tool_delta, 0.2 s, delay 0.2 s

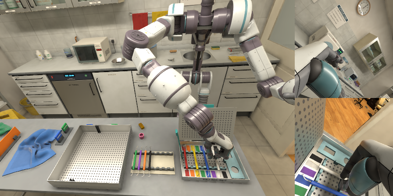R 255 631 364, -11 99 -10, 98 8 -20, 0, tips 20 45 153, 24 70 154, 9 54 91. L 430 292 294, -100 -1 -1, -1 12 99, 119, tips 21 14 152, 30 -130 154, 6 -130 154. Base. Camera 703, -5 60 80, 100 8 0

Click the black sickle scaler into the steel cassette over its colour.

R450415504508502499501t501497501i499504501m500500502 L499499501500500500500t500500500 B500500500
